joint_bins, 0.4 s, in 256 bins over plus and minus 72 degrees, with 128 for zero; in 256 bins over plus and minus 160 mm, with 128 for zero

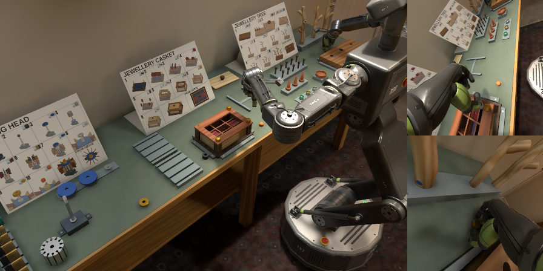R joints 86 56 -120 63 61 -44 79, 572 -539 -2, 0 0 -100, 68 -74 0, 16, tips 17 25 106, 18 69 108, 7 44 74, -10 40 66, -22 39 59. L joints 107 96 -107 124 105 -57 -26, 353 322 159, 0 -1 -100, -64 77 -1, 16, tips 17 -25 107, 18 -69 107, 6 -43 74, -10 -41 66, -21 -39 60. Torso joints 395. Base. Camera -480 1329 1125, 57 -49 -67, -66 -75 -1

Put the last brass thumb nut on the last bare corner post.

128 128 128 128 128 128 128 20 129 132 128 128 120 128 128 128 128 128 128 128 128 128 128 128 128 128 128 128 128 128 42 128 128 128 128 128 128 128 128 128 128 128 128 128 128 128 128 128 128 128
